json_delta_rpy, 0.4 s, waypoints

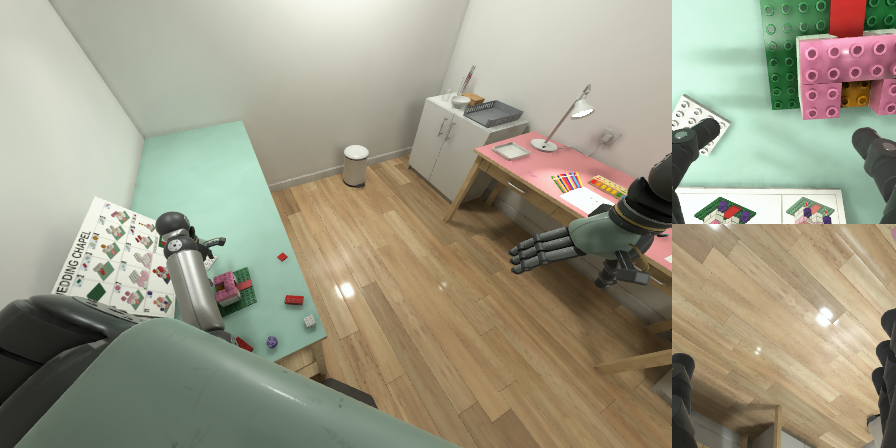R 491 -317 399, 0 0 -100, 0 100 0, 126, tips 0 -75 145, 23 74 147, 0 74 147, -23 74 147. L 352 582 101, 0 0 -100, -79 -61 -1, 95, tips 0 59 145, 23 -102 129, 0 -53 147, -23 -100 132. Base. Head 20 49. Camera 128 27 800, 62 22 -76, 34 -94 0

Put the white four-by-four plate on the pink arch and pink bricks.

{"right": {"position": {"x": -0.1, "y": 0.1, "z": 0.1}, "rotation": {"roll": 0.1, "pitch": 0.0, "yaw": 0.0}, "index": {"index_x": 0.0, "index_y": -0.1, "index_z": 0.0}, "middle": {"middle_x": 0.0, "middle_y": -0.1, "middle_z": 0.0}, "ring": {"ring_x": 0.0, "ring_y": -0.1, "ring_z": 0.0}}, "left": {"position": {"x": 10.4, "y": 23.5, "z": -5.4}, "rotation": {"roll": 0.0, "pitch": 0.2, "yaw": -6.5}, "grip": 0.54, "thumb": {"thumb_x": 0.0, "thumb_y": -11.5, "thumb_z": -0.4}, "index": {"index_x": 0.0, "index_y": -0.1, "index_z": -0.1}, "middle": {"middle_x": 0.0, "middle_y": 16.7, "middle_z": -10.4}, "ring": {"ring_x": 0.0, "ring_y": -3.2, "ring_z": -3.2}}, "base": {"forward": 0.1, "left": 0.0, "turn_left": 0.0}}
